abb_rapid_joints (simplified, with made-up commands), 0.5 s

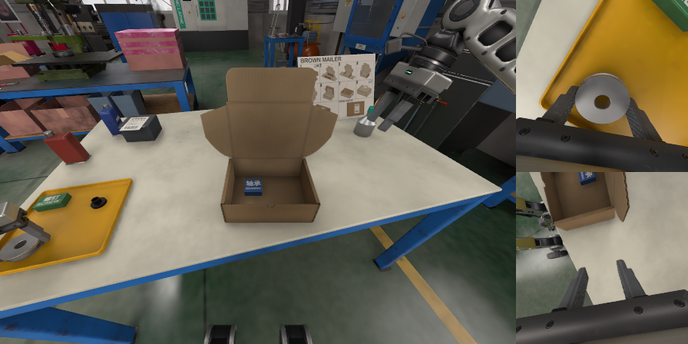R joints 90 45 -63 62 97 -109 -68, 529 -306 249, -3 34 -94, 100 0 -3, 45. L joints 51 93 -73 82 95 -68 26, 314 595 17, 0 0 -100, 61 -79 0, 72. Torso joints 338. Base. Head 0 43. Camera 123 0 450, 73 0 -68, 0 -100 0
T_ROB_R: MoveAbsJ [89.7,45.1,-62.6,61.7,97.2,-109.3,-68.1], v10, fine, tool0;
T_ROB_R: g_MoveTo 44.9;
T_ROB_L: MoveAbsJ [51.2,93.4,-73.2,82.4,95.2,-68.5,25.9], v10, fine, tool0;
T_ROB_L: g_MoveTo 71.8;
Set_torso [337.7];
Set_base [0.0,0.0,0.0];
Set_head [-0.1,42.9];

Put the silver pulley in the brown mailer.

T_ROB_R: MoveAbsJ [89.9,45.0,-62.6,61.5,97.2,-109.4,-68.1], v10, fine, tool0;
T_ROB_R: g_MoveTo 45.4;
T_ROB_L: MoveAbsJ [60.0,96.2,-72.7,88.1,93.5,-77.5,28.5], v80, fine, tool0;
T_ROB_L: g_MoveTo 62.0;
Set_torso [336.7];
Set_head [0.1,42.8];
